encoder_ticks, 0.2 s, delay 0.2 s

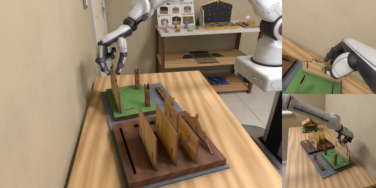R joints 0 39 76 30 32 -35, 851 112 175, 7 30 -95, 99 8 9, 18, tips 21 47 177, 34 86 178, 9 86 178, -14 57 89, -31 56 81. Torso joints 482. Base. Camera 833 994 533, -10 -87 -48, -99 13 -4
2044,2491,2910,2384,2411,1646,18,21,47,177,34,86,178,9,86,178,-14,57,89,-31,56,81,482,0,0,2048

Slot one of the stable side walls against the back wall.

2034,2443,2888,2280,2466,1719,18,21,47,177,33,86,178,9,86,178,-14,57,94,-31,56,84,482,0,0,2048
